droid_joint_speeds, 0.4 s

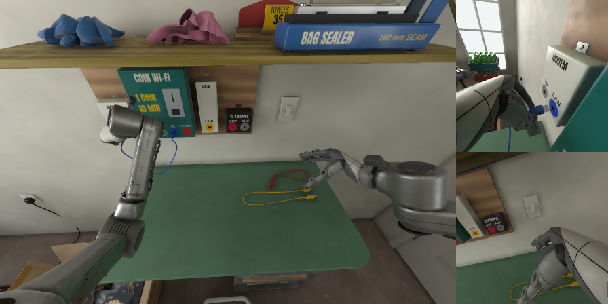R joints -10 102 -22 144 -2 -26 150, 470 -272 283, 25 70 -67, 94 -33 0, 104, tips 9 -10 133, 25 112 135, 6 113 135, -11 113 131. L joints 36 13 -2 104 -29 -109 97, 687 377 274, 61 1 -79, 4 -100 2, 4, tips 17 -36 122, 19 -63 124, 7 -49 67, -11 -47 60. Torso joints 786. Base. Head -3 42. Camera 138 -6 671, 74 -4 -67, -5 -100 0

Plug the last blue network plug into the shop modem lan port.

[0.00, 0.00, 0.00, 0.00, 0.00, 0.00, 0.00, 0.00, 0.000, 0.000, 0.000, 0.000, 0.000, 0.000, 0.000, 0.000, 0.000, 0.000, 0.000, 0.000, 0.04, 0.00, -0.02, -0.08, -0.01, 0.04, 0.02, 1.00, 0.000, 0.000, 0.000, 0.000, 0.000, 0.000, 0.000, 0.000, 0.000, 0.000, 0.000, 0.000, 0.000, 0.000, 0.000, 0.000, 0.00, 0.00]
